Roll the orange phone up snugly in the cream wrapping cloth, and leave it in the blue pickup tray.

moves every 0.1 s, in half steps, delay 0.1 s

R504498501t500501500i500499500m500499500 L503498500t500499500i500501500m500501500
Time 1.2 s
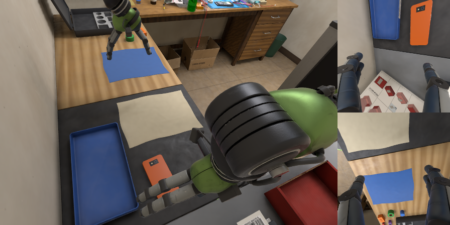C551 R474592392500600500405500469126t500425646i512574647m488574647e537506402 L516592269455588485584548527126t500575645i512426647m488426647e609532300

R499500499502504504500t500509500i500491500m500491500 L500500503500506503500t500491500i500509500m500509500
R491504495502508510500t500512500i500488500m500488500 L498500509500516506500t500488500i500512500m500512500
R481512488504520522500t500511500i500489500m500489500 L492502520500532508500t500489500i500511500m500511500
R469520483506532535500t500510499i500490499m500490499 L489504533499552513500t500489500i500511500m500511500
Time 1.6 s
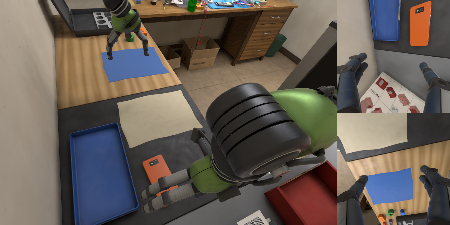C551 R473593391497600501404497472111t500435646i512563647m488563647e538506402 L515592270452587488584549523112t500565646i512436647m488436647e610532300

R468526479506544541500t500511500i500489500m500489500 L488506543497568519500t500489500i500511500m500511500
R475526477507554539500t500511500i500489500m500489500 L492506547494578522500t500498500i500500499m500500499
R490522478506560535500t500512500i500488500m500488500 L498506550492582520500t500492500i500505500m500505500
R506518481506564529500t500511500i500489500m500489500 L504506549491582519500t500497500
